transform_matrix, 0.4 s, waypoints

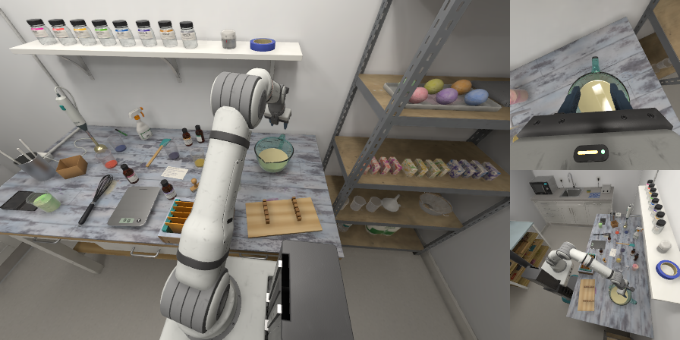R -101 -721 239, -14 -45 -88, -95 31 -1, 56. Base. Head -84 47. Camera -68 71 757, 7 -68 -73, -99 -11 0
matrix: -0.278 -0.951 -0.135 -0.101 -0.837 0.309 -0.451 -0.721 0.471 -0.012 -0.882 0.239; gripper: 0.056
base: 0.000 0.000 0.000
head: -1.465 0.820

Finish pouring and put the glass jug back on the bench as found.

matrix: -0.278 -0.951 -0.135 -0.101 -0.839 0.309 -0.447 -0.719 0.467 -0.011 -0.884 0.241
